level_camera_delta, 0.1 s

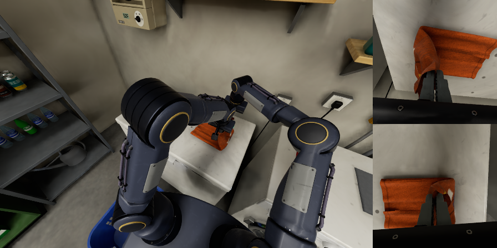R 257 527 529, 7 99 15, 85 2 -52, 4. L 177 526 420, 19 93 31, -85 0 52, 2. Base. Head 20 49. Camera 686, 0 75 66, 100 0 0

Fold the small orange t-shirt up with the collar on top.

R485503512502500501496 L485504512501500500498 B500500500
